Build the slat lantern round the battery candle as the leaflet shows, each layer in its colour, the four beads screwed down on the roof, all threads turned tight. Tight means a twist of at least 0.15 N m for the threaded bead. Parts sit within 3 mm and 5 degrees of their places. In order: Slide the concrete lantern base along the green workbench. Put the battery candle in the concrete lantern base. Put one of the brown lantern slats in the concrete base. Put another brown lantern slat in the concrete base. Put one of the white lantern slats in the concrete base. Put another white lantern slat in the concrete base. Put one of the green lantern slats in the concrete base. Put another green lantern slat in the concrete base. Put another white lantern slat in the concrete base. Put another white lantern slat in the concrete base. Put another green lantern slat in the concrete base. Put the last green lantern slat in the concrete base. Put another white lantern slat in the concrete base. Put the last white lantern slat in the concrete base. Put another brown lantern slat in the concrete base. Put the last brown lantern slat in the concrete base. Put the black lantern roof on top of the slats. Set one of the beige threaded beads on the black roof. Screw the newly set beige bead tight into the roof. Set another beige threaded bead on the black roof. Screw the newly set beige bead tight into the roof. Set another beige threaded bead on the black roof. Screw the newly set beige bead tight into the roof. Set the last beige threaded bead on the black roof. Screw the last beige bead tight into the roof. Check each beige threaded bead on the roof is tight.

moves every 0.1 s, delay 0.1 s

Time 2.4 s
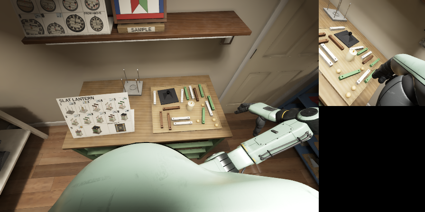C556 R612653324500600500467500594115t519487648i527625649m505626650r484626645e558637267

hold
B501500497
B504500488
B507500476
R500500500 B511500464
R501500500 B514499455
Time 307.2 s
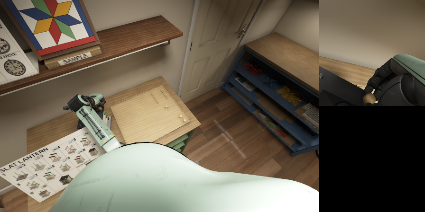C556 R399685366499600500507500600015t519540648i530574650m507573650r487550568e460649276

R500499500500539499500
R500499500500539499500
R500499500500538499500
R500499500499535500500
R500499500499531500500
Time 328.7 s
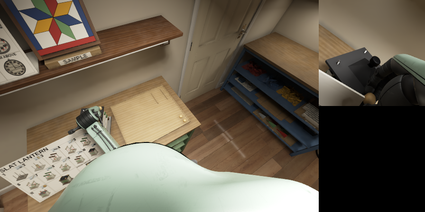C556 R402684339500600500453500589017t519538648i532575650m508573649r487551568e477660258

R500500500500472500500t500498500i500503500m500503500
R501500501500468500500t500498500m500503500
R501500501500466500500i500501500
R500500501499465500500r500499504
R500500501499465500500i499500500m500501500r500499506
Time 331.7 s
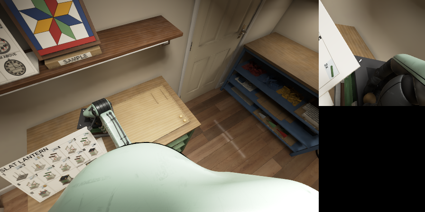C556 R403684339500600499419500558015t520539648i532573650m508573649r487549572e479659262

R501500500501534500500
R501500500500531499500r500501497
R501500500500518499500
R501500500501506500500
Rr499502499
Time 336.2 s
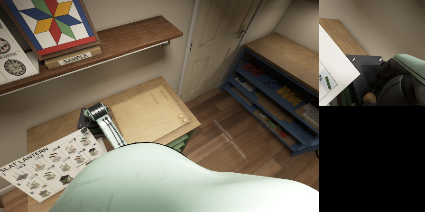C556 R403684339500600500432500573014t520540648i531574650m507573649r487550570e478660260

R501499500501525500500
R501499500501512500500
hold
hold
R500499501500499500500t501509498i499494498m500497499r500501500
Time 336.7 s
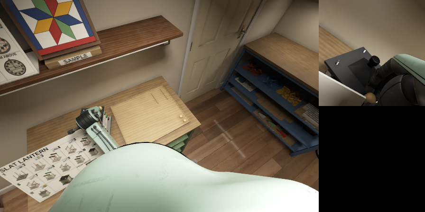C556 R403684339500600500457500590014t520540648i531574650m507572649r486551567e477660258

R500499501500498500500t500503500i500498500m500499500
R500499501500495500500t500500499i500501500m500501500r500499500
R499500501500491500500t500500499r500499500
R499500501500482500500t500500499i500501500m500501500
R500500501500472500500t499500500i500502500m500502500
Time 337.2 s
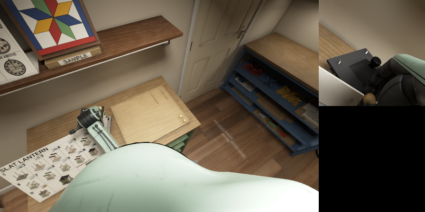C556 R402684339500600500446500584018t520537648i531575650m507573649r487550567e478660259

R501500501500468500500t499498500i500504500m500504500
R501500501499466500500i500503500
R500500500499465500500m500501500
R500500500500464500500m500501500r500499505
R500500501499462500500r500499506
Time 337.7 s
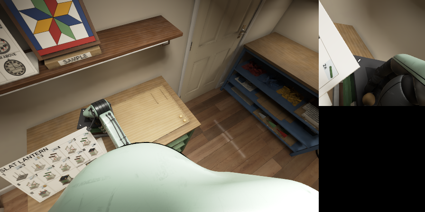C556 R402684339500600501407500536024t520535648i531578650m507577649r487550568e477657268

R500500501499461500500m501501500r500500508
R500500501499460500500r500499507
R500500500499458500500r500499505
R500499500499457500500r500499503
R500499500499460500500
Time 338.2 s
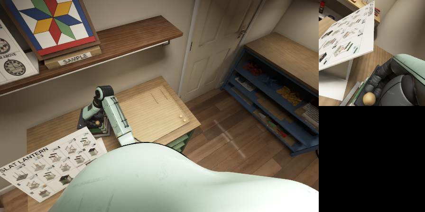C556 R402685340500600501408500460024t520535648i531578650m508578649r487548579e469648286

R499499500499475500500
hold
hold
R501499499
Rt500501501i499497500m500499501
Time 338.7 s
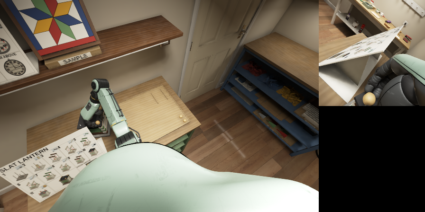C556 R402684340500600500425500434024t520535648i531578650m508578649r487548579e465644291

Rt500504501i499494500m500496501
R500501500500501499500t500505500i500494500m500495500
R500500500500504500500t500506500i500498500m500494500
R501500500500508500500t500504499i500497499m500498499
R501500500500522500500t501509497i499495498m500497498r500500498
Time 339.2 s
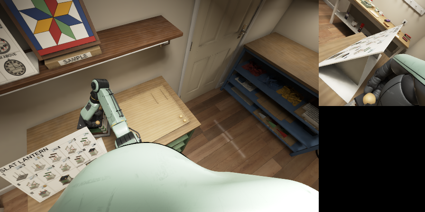C556 R402684340500600500423500437018t520537649i531574651m508574651r487548579e466644291

R501501500500537500500t501511497i499494498m499495498r500500496
R501500499500542500500i499494498m499495498
R500500498501542500500t502511497i499493498r500500496
R500500499501541500500t503511497i498492498m500494498r500500497
R500500499501540501500t503512497r500500497
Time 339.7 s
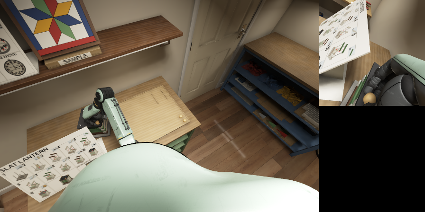C556 R402684340501600500400501496015t518540649i531573650m508574650r487548575e474654276

R500500499501538501500r500501497
R500500499501536500500t503512496r500501497
R500500500500534500500r500501497
R500500500500533500500
R500500500501533499500r500501498
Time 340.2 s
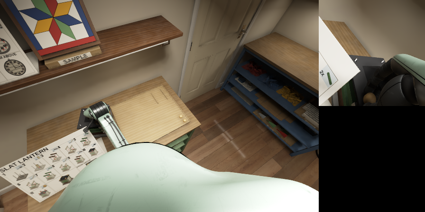C556 R403684339500600499423500563015t519540648i531573650m508573650r487549570e479659262

R500500499501531499500
R500500500501519500500
R500500500500506500500r500502499
hold
hold
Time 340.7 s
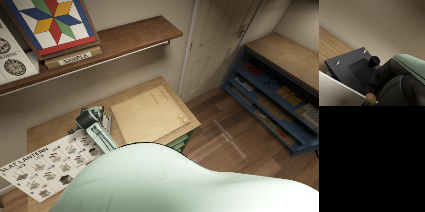C556 R403685339500600500456499590015t519539648i531573650m508573650r487551568e477660258

Rt502506499i499496499m500498499r500499500
R500500500500498500500t500501500i500500501m500500501
R500500500500495500500t500499500i500501500m500501500
R500500500500492500500
R500500501500482500500t500499499i500501499m500501499
